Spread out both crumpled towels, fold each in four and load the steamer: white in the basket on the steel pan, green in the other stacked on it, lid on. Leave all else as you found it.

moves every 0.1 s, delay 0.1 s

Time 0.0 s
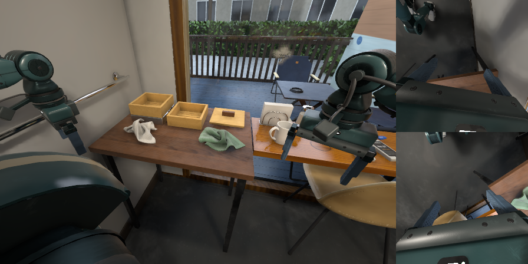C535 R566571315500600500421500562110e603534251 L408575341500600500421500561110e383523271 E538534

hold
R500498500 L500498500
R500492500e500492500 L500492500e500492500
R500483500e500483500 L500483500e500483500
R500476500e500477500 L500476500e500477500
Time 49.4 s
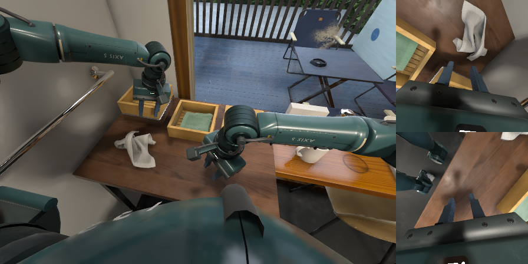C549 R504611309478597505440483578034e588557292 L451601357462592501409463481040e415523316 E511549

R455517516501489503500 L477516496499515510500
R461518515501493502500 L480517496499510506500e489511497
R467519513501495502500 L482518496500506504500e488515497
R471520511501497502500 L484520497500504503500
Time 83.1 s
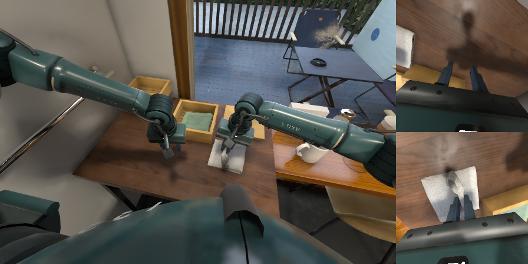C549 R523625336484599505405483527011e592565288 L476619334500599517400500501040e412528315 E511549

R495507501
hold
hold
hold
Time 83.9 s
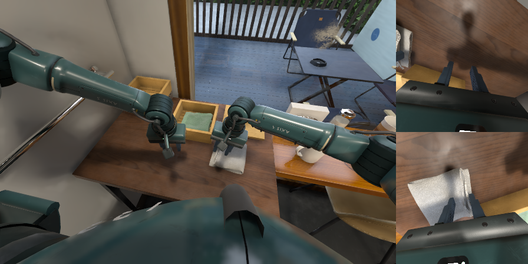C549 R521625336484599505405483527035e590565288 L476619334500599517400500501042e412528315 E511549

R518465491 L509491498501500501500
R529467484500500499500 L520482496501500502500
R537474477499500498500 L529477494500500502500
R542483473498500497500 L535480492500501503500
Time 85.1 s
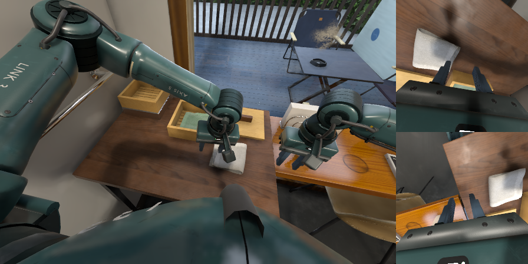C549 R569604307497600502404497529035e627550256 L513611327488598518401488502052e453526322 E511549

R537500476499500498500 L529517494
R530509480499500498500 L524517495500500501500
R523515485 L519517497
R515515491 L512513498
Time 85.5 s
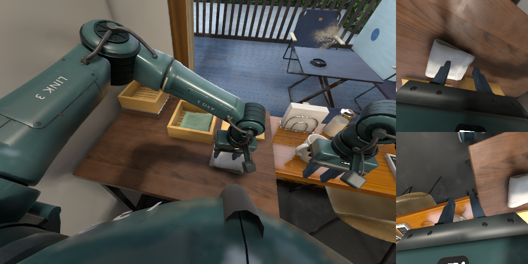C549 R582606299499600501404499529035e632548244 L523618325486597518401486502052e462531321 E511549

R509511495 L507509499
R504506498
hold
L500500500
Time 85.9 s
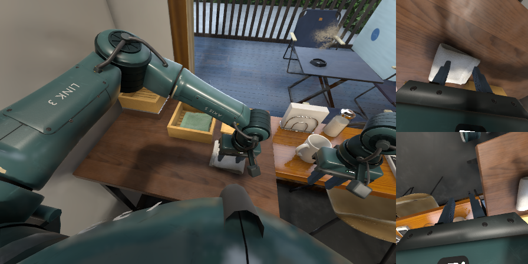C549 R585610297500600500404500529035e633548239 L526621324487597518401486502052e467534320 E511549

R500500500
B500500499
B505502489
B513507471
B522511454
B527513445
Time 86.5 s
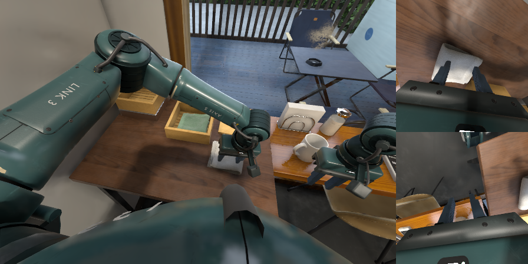C549 R585610298500600500404500529035e633548239 L526621324487597518401486502052e466534321 E511549

B526512447
B520509458
B511505478
hold
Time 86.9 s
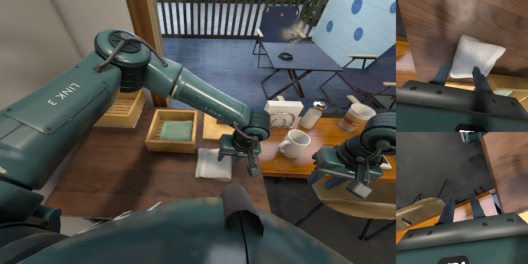C549 R585610297500600500404500529035e633548239 L526621324487597518401486502052e466534320 E511549

hold
B496497510
B492495518
hold
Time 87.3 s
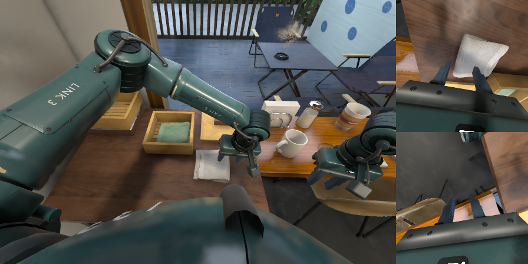C549 R585610297500600500404500529035e633548239 L526621324487597518401486502052e466534319 E511549

hold
hold
hold
hold
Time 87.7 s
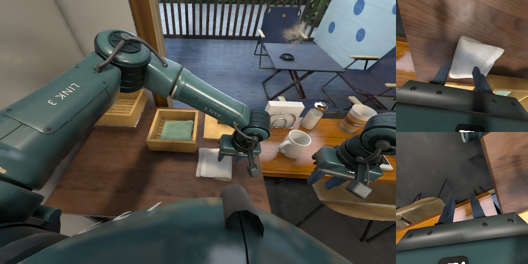C549 R585610297500600500404500529035e633548239 L526621324487597518401486502052e466534320 E511549

hold
hold
hold
hold
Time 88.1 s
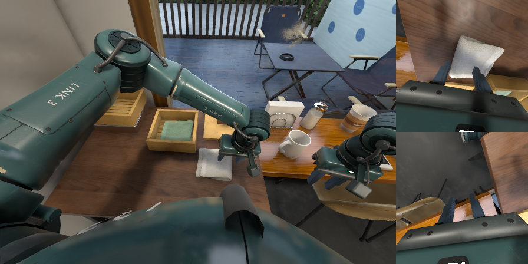C549 R585610297500600500404500529035e633548239 L526621324487597518401486502052e466534320 E511549

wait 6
B499500501
B498499505
B496498508
B496497509
B497498506
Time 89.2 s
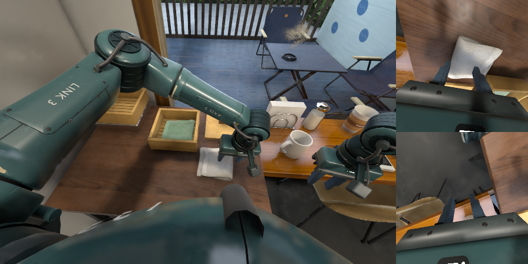C549 R585610297500600500404500529035e633548239 L526621324487597518401486502052e467534321 E511549

L501505501 B502501497
L503514503500502500500
L504520504500503500500
L504520504500503500500
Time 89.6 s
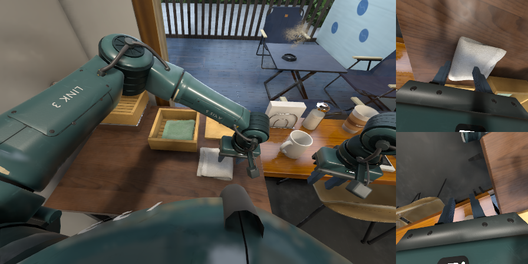C549 R585610297500600500404500529035e633548239 L527626325487597518401486504052e468537320 E511549

L504517504500503500500
L504516504
L503513503500502500500
L502509502
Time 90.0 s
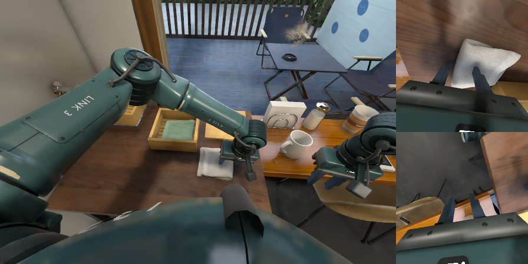C549 R585610297500600500404500529035e633548239 L528632327487597519401485508053e470542319 E511549

hold
L501503501
L501502501
hold
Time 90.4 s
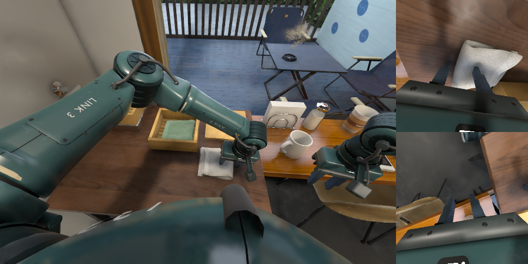C549 R585610298500600500404500529035e633548239 L528632327487597519401485508053e471542319 E511549

L499502500500500498486
L496502501
L493502501500500499477
L493502500
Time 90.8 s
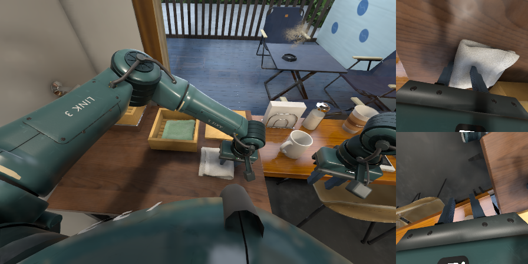C549 R585610298500600500404500529035e633548239 L527632327487597519401485508032e469541320 E511549

L493502500499500499490
L492502500499500499490
L492502500500500499490
L495502500500500500491
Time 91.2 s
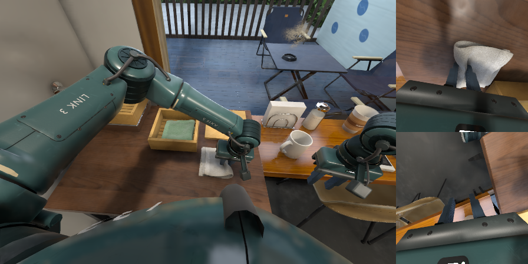C549 R585610298500600500404500529035e633548239 L524631327488597519401486508015e466540321 E511549

L497503500499500500492
L498503499499500500494
L498503499500500500495
L498503499500500500495
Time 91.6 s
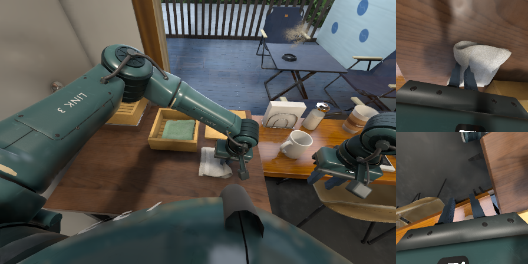C549 R585610297500600500404500529035e633548239 L524631327488597519401487508010e466540321 E511549

L499503499499500501495
hold
hold
hold
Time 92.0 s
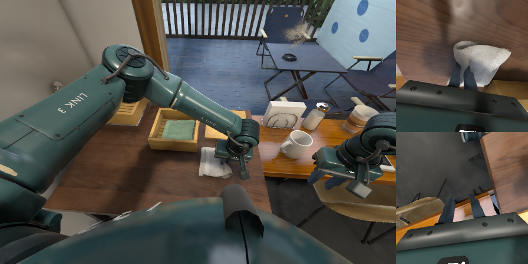C549 R585610297500600500404500529035e633548239 L524631327488597519401486509010e466540321 E511549

L498495500
L496486500
L493470502500499500500
L490457505
L486449508500500501500
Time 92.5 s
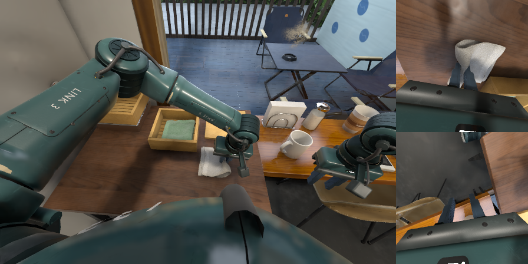C549 R585610297500600500404500529035e633548239 L522625327488597519401486508009e463536321 E511549

L482449510500500502500
L476451513
L471455516
L466460519500500501500
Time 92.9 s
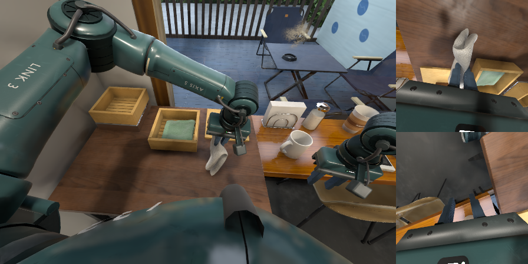C549 R585610297500600500404499529035e633548239 L515604331487597519401485508009e453523322 E511549

L462464521500500502500
L458471523
L455478524500500502500e460488491
L453484525e461492490
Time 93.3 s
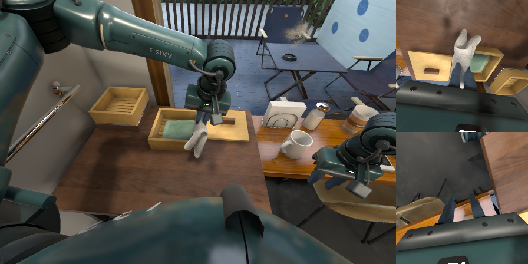C549 R585610297500600500404499529035e633548239 L497588341486597519402484508009e432514319 E511549

L452487526500500502500e462495489
L451490527501500502500
L451491527501500502500
L451492527500500502500
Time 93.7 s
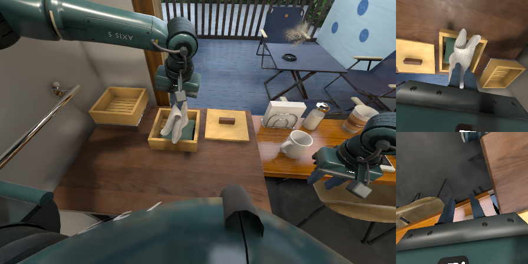C549 R585610297500600500404499529035e633548239 L477583351484597519402482509009e416514314 E511549

L451493528500499502500
L451495527500500502500
L451495527500500502500e478503488
L450496527501500502500e482502489
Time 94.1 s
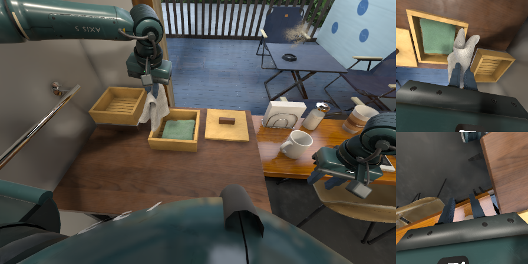C549 R585610297500600500404500529035e633548239 L459580361482597519402480509009e407515310 E511549

L451497528501500502500
L451499528501500503500
L451501528
L451501527500500502500
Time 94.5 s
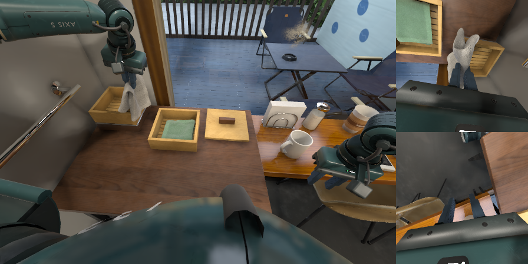C549 R585610297500600500404500529035e633548239 L438579373480596519403478509009e401517306 E511549

L451501527500500502500
L451502528
L452505528501500502500
L456510524501500502500
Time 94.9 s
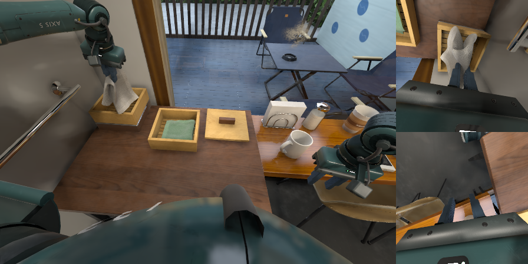C549 R585610297500600500404500529035e633548239 L415580385478596519403476509009e399522306 E511549

L463517520501500502500
L478527512e505510506
L493534504
L506535500500500501500
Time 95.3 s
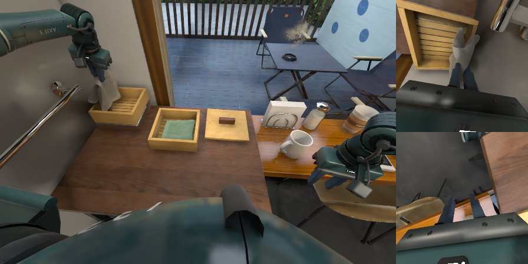C549 R585610297500600500404500529035e633548239 L402589392477595519404475508009e401527308 E511549

L514532498500500502500
L523527498500500503500
L528524497501500504500
L528524497501500504500
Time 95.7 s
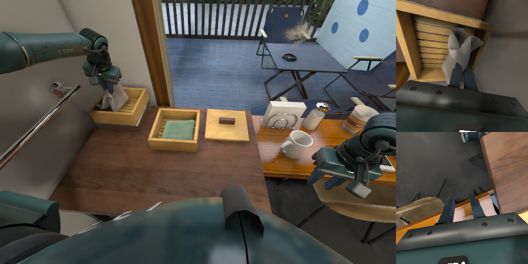C549 R585610297500600500404500529035e633548239 L408601391474594519404472508009e404531311 E511549

L524525498500500503500
L519526498500500503500
L514524499
L509519499
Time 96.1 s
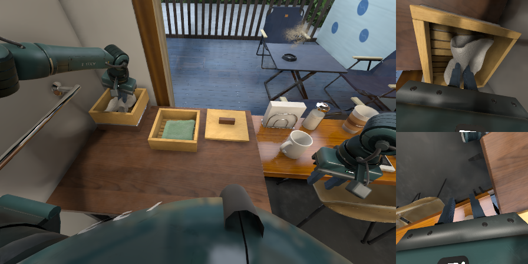C549 R585610297500600500404500529035e633548239 L418612390469593520406467508009e409535315 E511549

L504512499500500501500
L501506500
hold
hold
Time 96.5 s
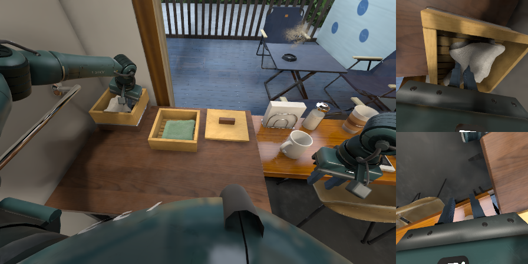C549 R585610297500600500404500529035e633548239 L419616390468593520406466508009e410536315 E511549

L500501500
L500500500
L498494501
L496487501
L492475502
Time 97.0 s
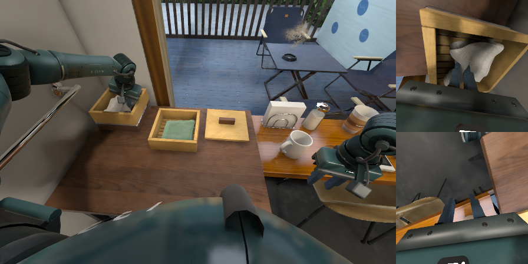C549 R585610297500600500404500529035e633548239 L418614390469593520406466508009e410535315 E511549

L487465503500501501500
L481460504
L476461503500500501500
L473464503
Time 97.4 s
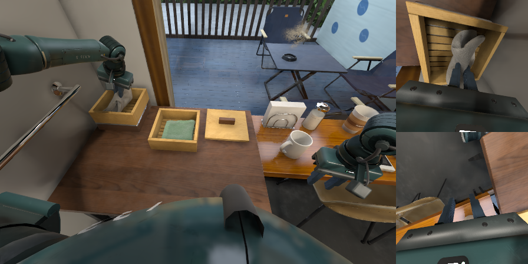C549 R585610297500600500404500529035e633548239 L411599392468593520406466509009e405529312 E511549

L474468503
L479476503
L486484502
L493493501
